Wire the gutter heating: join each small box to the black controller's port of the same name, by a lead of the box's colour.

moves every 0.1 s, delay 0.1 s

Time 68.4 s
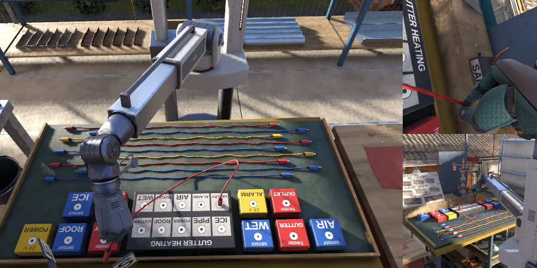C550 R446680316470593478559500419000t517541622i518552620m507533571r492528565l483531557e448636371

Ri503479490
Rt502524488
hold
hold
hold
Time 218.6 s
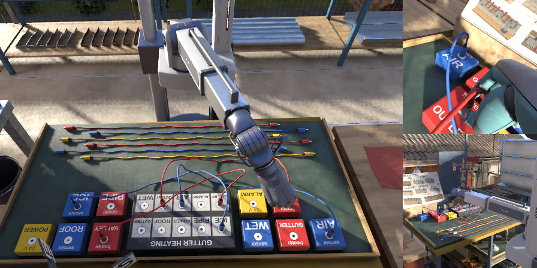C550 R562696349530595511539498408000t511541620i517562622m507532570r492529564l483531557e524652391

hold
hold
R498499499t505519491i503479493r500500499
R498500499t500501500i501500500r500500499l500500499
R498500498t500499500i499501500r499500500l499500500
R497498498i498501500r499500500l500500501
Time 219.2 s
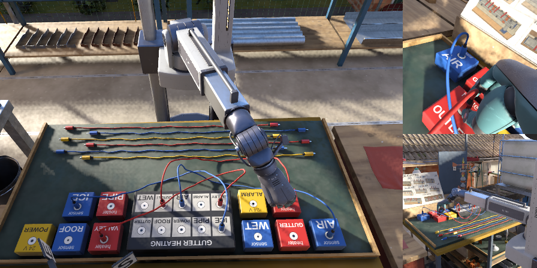C550 R562696349530595510539498408000t511540621i519563623m507532570r492529564l483531556e524652391

R491490496t500500499r500500501l500500501
R484479494t500500499i499500500r501500500l501500500
R478468492t500495500i499504500m500500501l501500501
R473462491t502491501m500501508r500501504l500500506
R467458491500500501500i499503500m500502510r499501506l500500509
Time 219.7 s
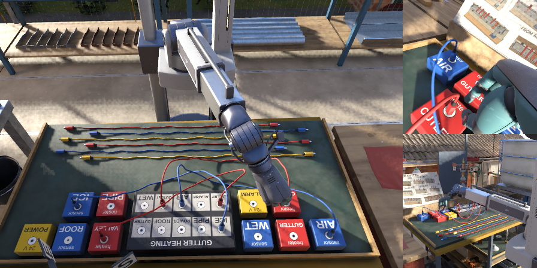C550 R554685346530595510538497408000t511536620i516566623m507532571r493529565l483531557e517641388

R460459492499501503500t503494501i499500500m500501506l500499508
R451468496498502506500i499498500m500500506r499500503l500501507
R445479501498503509500m500501506r500501503
R441486505497504511500r500501503l500502505
R440490507496504512500t501500501m499503504r500501503l500501502
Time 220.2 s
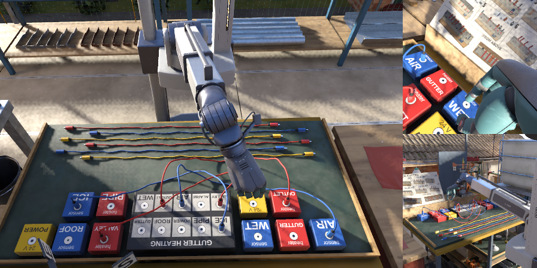C550 R529667344521598506535498406006t514529621i515566623m507534583r492531574l482531567e499625390

R441493508497504513500m499502503r499501503l500501502
R441495509497504513500l500501502
R440497510497504513500r500500501
R440499511498504513500
R441499511498504513500
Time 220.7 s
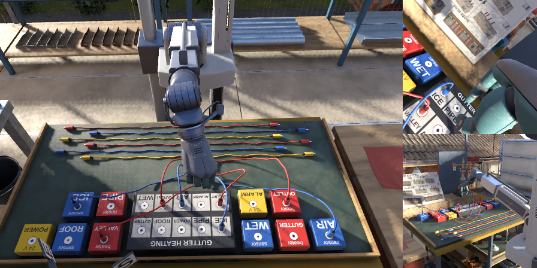C550 R496664349498600498528499404007t515529622i515566623m506536587r491532578l481533570e482622399

R441500512498504513500
R441501513498504514500
R441501513498504514500
R441501514498504514500
R442502516498504514500
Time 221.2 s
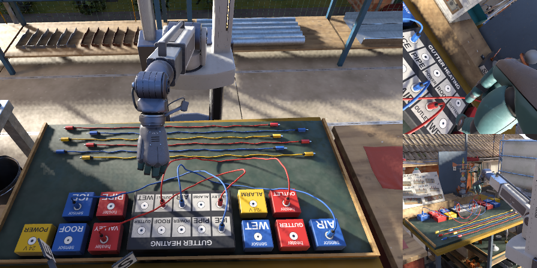C550 R462663355474597495521500402007t515529622i515566623m506536587r492532578l482533570e466622408

R442502517499504514500
R442502517499504514500
R443503517499504514500
R443504518499504514500
R443506519499504514500
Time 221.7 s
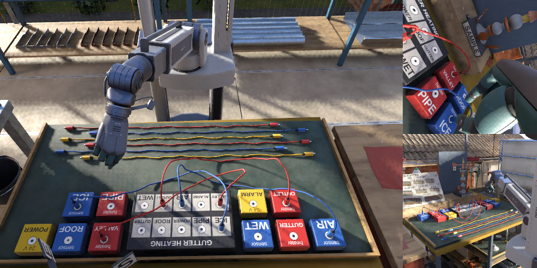C550 R430664365451587495514502401007t515529622i515566623m506536587r492532578l482533570e451626418

R444509521499504514500
R445512521500504514500
R446516521500504514500
R448522521500503514500
R452528521500503514500
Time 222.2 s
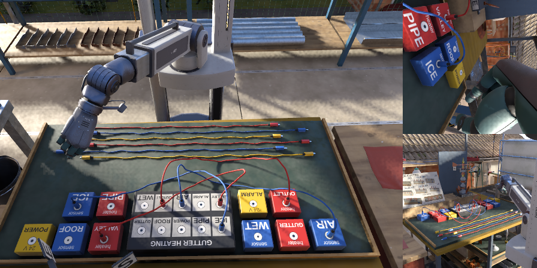C550 R399669377431572497507503400007t515529622i515566623m506536587r492532578l482533570e437638428

R462531517500503511500
R473531512501502508500
R484526506501501505500
R492520502
R498511500500500501500
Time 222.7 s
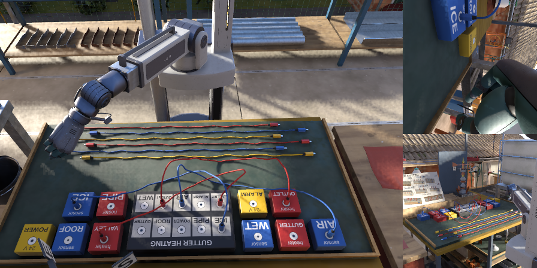C550 R382684384421561500503504400007t515529622i515566623m506536587r492532578l482533570e430652433

hold
hold
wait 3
R501501499
hold
hold
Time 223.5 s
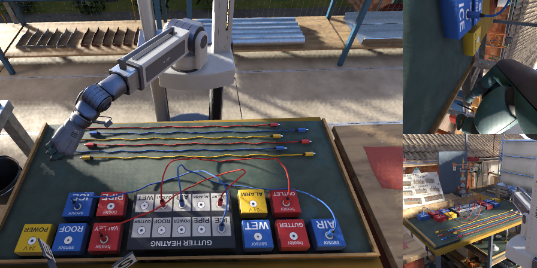C550 R382686384421561500503504400007t515529622i515566623m506536587r492532578l482533570e431653433

hold
B498503500
B492512500
B485524500
B479532500
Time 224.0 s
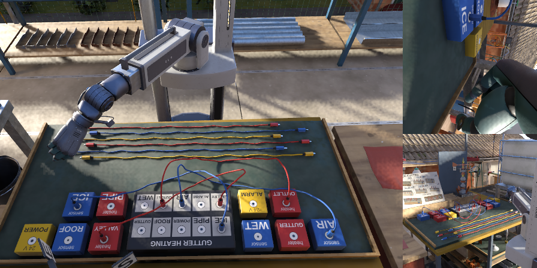C550 R387686387421561500503504400007t515529622i515566623m506536587r492532578l482533570e436653436

B478533500
B481528500
B488519500
hold
hold
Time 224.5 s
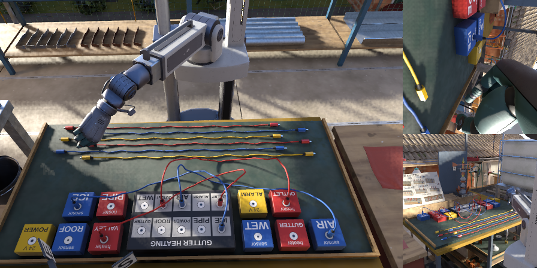C550 R400685397420561500503504400007t515529622i515566623m506536587r492532578l482533570e448654445

hold
hold
hold
hold
R500500499
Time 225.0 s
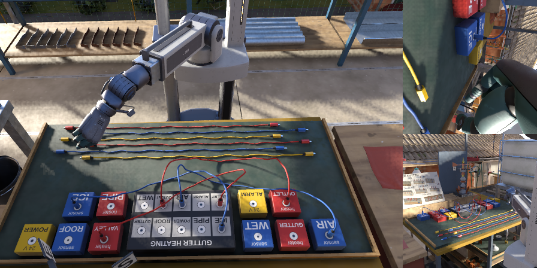C550 R399686396421561500503504400007t515529622i515566623m506536587r492532578l482533570e448653445

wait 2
R499509500
R498517500
R499519499
R500516499
R500510500
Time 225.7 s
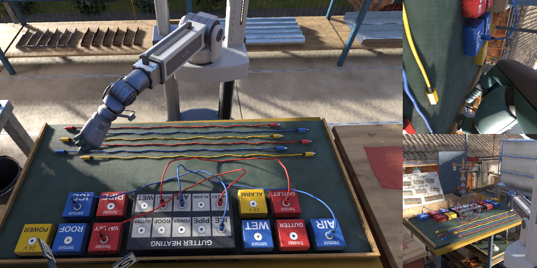C550 R399693396421561500503504400007t515529622i515566623m506536587r492532578l482533570e447659445

hold
R500500499
hold
R500502499
R500512499
R500522499
R500524499499501499500
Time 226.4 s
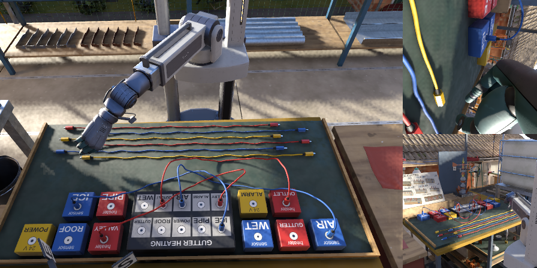C550 R398697397421561500503504400007t515529622i515566623m506536587r492532578l482533570e447664445

R500519498
R500514499500500500500
R501510499
R501507499
R500504499
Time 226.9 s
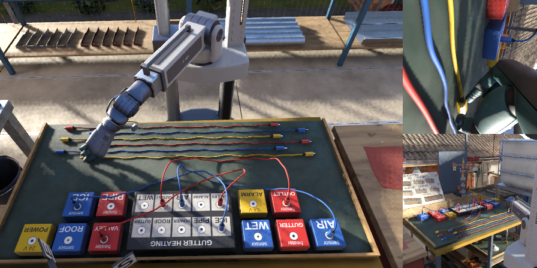C550 R399706396421561500502503400007t515529622i515566623m506536587r492532578l482533570e447670445

R500503499
R500503499
hold
hold
Rt501504500i501496500
Rt501506500i501495499
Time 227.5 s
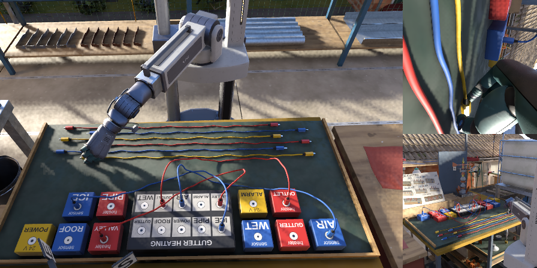C550 R399706396421561500502503400007t514529622i515566623m506536587r492532578l482533570e447670445

R500503499
Rt501506499
Rt501506500i500498500
R499504500i500499500
Rt501505500
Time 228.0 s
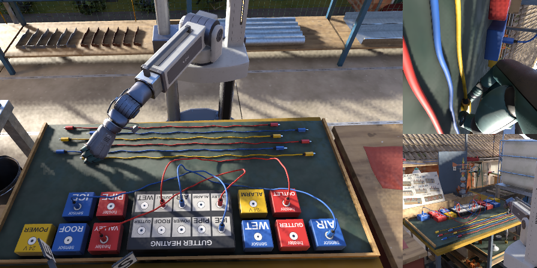C550 R399706396421561500502502400000t513536623i515566623m506536587r492532578l482533570e447671445

Rt502506499i501496499
Rt502506499i501495499
Rt502502499i501496499
Rt503508497m500500499
Rt504522490i503481496m501498496r500499496l501499498
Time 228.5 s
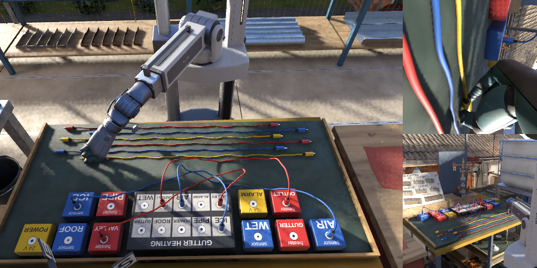C550 R399706396421561500502502400000t513538622i515566622m506537587r492532578l482533570e447671445

Rt506533482i506468489l502499496
R500503500t506533480i507464485m500498496r500499496
R500501500t506534480i507463484m500498496r500499496l502500496
Rt506532481m500498496r500499496l501499496
R499499500i507465485m500498496r500499496l501499496
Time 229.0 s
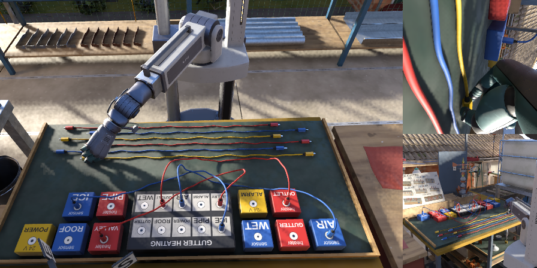C550 R399706396421561500502503400000t514541621i516563622m506536584r492530573l483531564e447670445

R500498500t506534480m500498496r500499496l501499496
R500496499t505531482i506469488m500498496r500499496l501500496
R500494499t503524488i504478493m500499496r500499496l501500496
R501492499t501516493i502486496m501499496r500499496
R502488500m501499496r500500496l500500498
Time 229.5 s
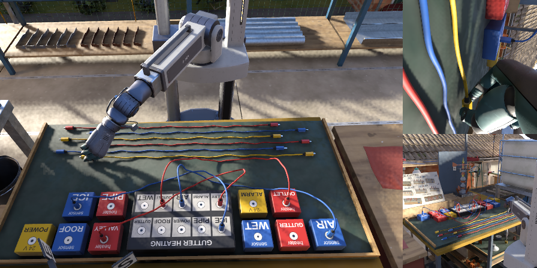C550 R399704396421561500502503400000t514541622i517563622m506535579r492528567l484530558e447668445

R502487500t502516493i501485496m500499496r500500496
R501492499m500499496
hold
R500500499m500499496
hold
